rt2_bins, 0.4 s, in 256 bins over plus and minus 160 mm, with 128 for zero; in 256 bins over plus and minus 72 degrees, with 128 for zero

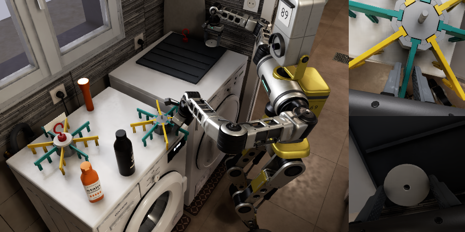R 218 -668 1011, 0 0 -100, 80 -60 1, 74. L 479 23 975, 27 -18 -95, -59 -81 -1, 21. Base. Camera 544 935 1915, -4 -72 -69, -100 6 0

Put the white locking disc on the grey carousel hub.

0 166 203 134 128 128 128 106 106 143 125 103 97 132 207 128 128 128
